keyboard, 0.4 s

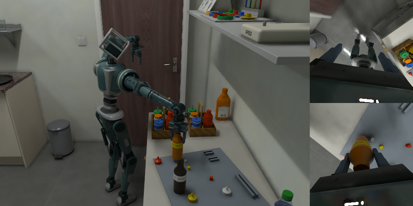R 134 818 1270, -1 100 0, 89 1 -45, 66. L -176 567 2192, 0 100 0, 61 0 -80, 110. Base. Camera 982, 0 41 91, 100 1 0

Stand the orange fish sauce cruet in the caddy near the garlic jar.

R> r41 w1 x3
